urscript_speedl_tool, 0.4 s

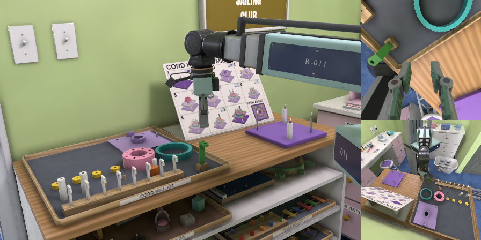R 54 292 981, 0 100 1, 2 -1 100, 32. Base. Camera 421, -1 28 96, 100 5 0

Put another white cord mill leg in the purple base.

speedl(in_tool([0.234, -0.123, 0.016, 0.00, 0.00, 0.00]), a=5)
rq_move(171)
set_base([0.000, 0.000, 0.000])
